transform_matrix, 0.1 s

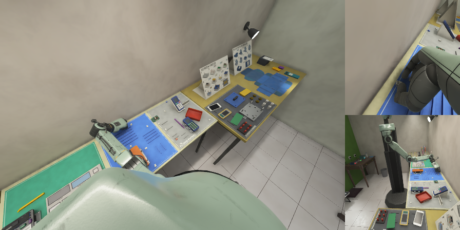R 201 695 11, 2 34 -94, 100 -6 0, 5, tips 22 39 129, 24 73 131, 8 52 89, -13 49 80. Base. Head 40 52. Camera 88 49 805, 47 40 -78, 64 -76 0
matrix: 0.053 0.998 0.018 0.201 0.940 -0.056 0.337 0.695 0.337 -0.001 -0.941 0.011; gripper: 0.005; thumb: 0.022 0.039 0.129; index: 0.024 0.073 0.131; middle: 0.008 0.052 0.089; ring: -0.013 0.049 0.080
base: 0.000 0.000 0.000
head: 0.701 0.901

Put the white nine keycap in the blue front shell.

matrix: 0.043 0.999 0.014 0.201 0.940 -0.045 0.338 0.699 0.338 -0.002 -0.941 0.006; middle: 0.008 0.053 0.089
